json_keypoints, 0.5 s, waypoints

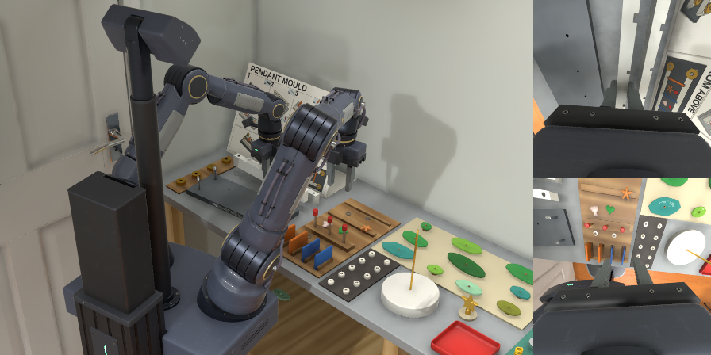R 402 -239 218, -1 0 -100, 0 -100 0, 40. L 569 80 55, 0 0 -100, 98 -22 0, 18. Camera -1077 -991 1236, 71 47 -52, 55 -84 0
{"right": {"points": [402.4, -239.5, 338.1, 401.7, -209.2, 218.1, 401.7, -269.5, 218.1]}, "left": {"points": [569.5, 80.1, 175.3, 587.3, 76.4, 55.2, 550.6, 84.5, 55.4]}}

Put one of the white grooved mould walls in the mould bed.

{"right": {"points": [402.4, -239.5, 338.0, 401.7, -209.3, 218.1, 401.7, -269.6, 218.0]}, "left": {"points": [509.9, 93.6, 224.7, 519.4, 92.4, 104.7, 499.5, 95.7, 104.8]}}
